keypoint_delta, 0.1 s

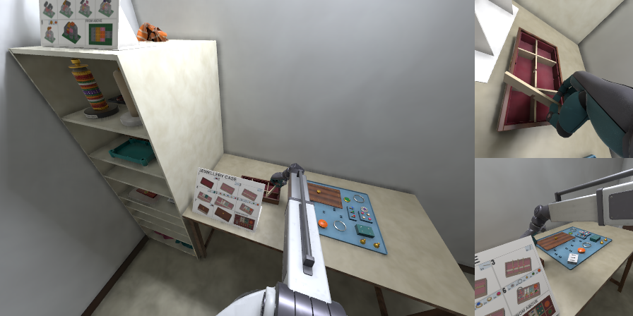R 264 848 737, 6 100 -5, -67 8 74, 0, tips 17 39 103, 20 53 102, 7 33 70, -8 28 64, -17 31 56. Base. Camera 934, 0 63 78, 100 0 0

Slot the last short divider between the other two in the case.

R453501525506500505500500498t503517488i503486490m500500501r500500499l500500501 B500500500
